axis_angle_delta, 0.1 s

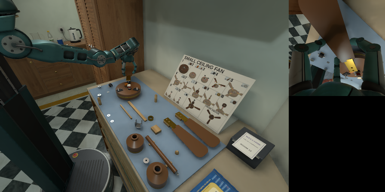R 458 429 102, -11 1 -99, 54 -84 -7, 72, tips 0 -43 153, 41 24 152, -37 21 153. Base. Camera 536 -562 566, 4 81 -58, 100 -7 -2

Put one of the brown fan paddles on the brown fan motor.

position: -0.1 0.1 -0.1; rotation: -0.49 0.80 -0.35 0.5; gripper: 5.7; thumb: 0.0 0.1 0.0; index: -0.5 -0.3 -0.1; middle: 0.1 -0.1 0.0
base: 0.0 0.0 0.0
